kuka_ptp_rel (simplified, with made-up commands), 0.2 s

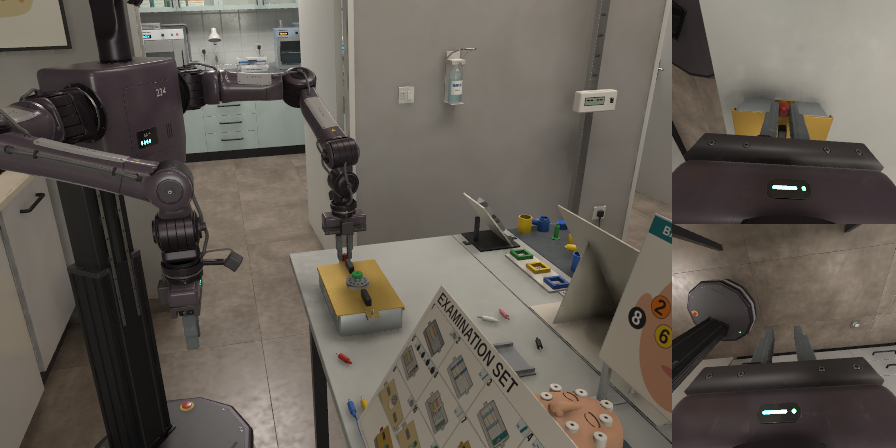R joints 105 64 -121 101 -72 3 -87, 454 -351 163, 0 0 -100, 54 -84 0, 28. L joints 89 36 -117 82 -63 3 -99, 518 223 77, -1 1 -100, 83 56 0, 15. Torso joints 856. Base. Camera 1015 -1010 709, -36 85 -38, 93 38 -3

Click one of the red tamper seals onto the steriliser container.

R: PTP_REL {A1 -0.06, A2 -0.20, A3 0.00, A4 -0.24, A5 0.02, A6 0.11, A7 -0.04}
L: PTP_REL {A1 -0.42, A2 -0.35, A3 -0.10, A4 -0.67, A5 0.31, A6 0.06, A7 -0.23}
L: GRIP(0.0)
SET_base({forward 0.1, left 0.1, turn_left 0.04})
